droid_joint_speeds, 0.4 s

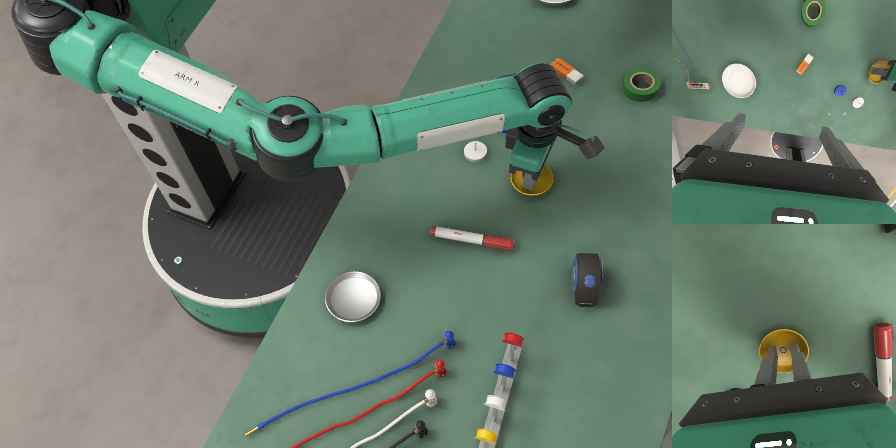R joints 78 4 -84 45 -102 84 -139, 761 -35 17, 1 0 -100, 0 -100 0, 20. L joints 82 39 -59 88 82 -116 46, 644 259 263, 0 0 -100, 0 -100 0, 110. Torso joints 640. Camera 948 -780 1149, -34 40 -85, 88 44 -15

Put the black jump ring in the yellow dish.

[0.11, 0.04, 0.03, 0.11, 0.05, 0.12, 0.05, 0.82, 0.00, 0.00, 0.00, 0.00, 0.00, 0.00, 0.00, 0.00, 0.000]
